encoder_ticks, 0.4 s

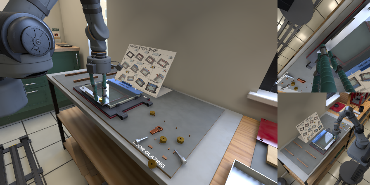R joints 44 -67 31 131 -5 20 -159, 432 -1 66, 0 0 -100, 5 100 0, 32. Torso joints 787. Base. Camera 123 -526 385, 67 61 -43, 69 -72 7
2552,1285,2400,3543,1987,2281,235,32,787,0,0,2048

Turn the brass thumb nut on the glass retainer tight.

2569,1265,2404,3532,1988,2289,428,16,787,0,0,2048
